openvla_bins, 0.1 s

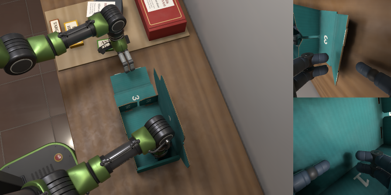R 39 141 1222, 0 -14 99, -1 -99 -14, 42, tips 0 -29 127, 12 30 130, -12 30 131. L -74 -111 1291, 28 85 45, -29 -37 88, 45, tips 0 32 130, 12 -30 131, -12 -30 131. Base. Camera 1208, 0 -35 -94

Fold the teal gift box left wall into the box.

128 128 128 128 128 128 124 128 128 128 128 128 128 128 128 128 130 134 130 128 128 128 52 128 128 128 128 128 128 128 128 128 128 128 128
